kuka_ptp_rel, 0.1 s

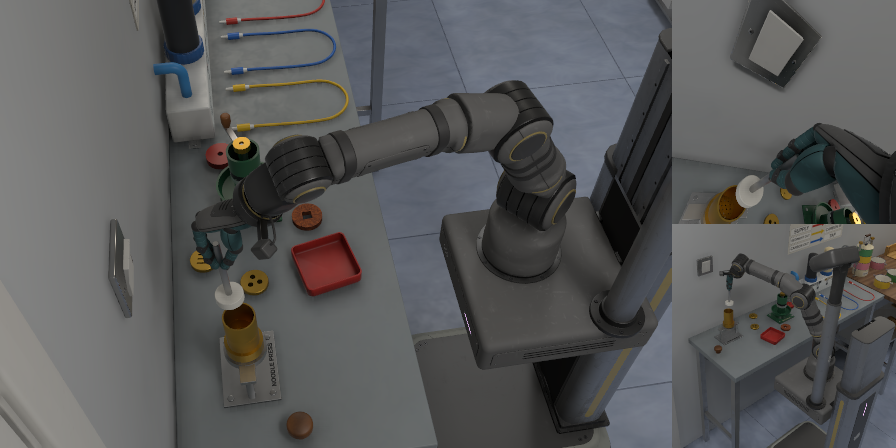R joints -39 21 -23 65 -16 66 54, 564 143 283, 7 12 -99, 86 -50 0, 1, tips 13 33 104, 18 45 105, 3 47 105. Torso joints 465. Base. Camera 495 753 1118, -9 -61 -79, -99 16 -1

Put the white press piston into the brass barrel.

PTP_REL {A1 -0.39, A2 -0.30, A3 -0.02, A4 1.39, A5 -0.43, A6 -0.93, A7 0.70}
GRIP(0.0)
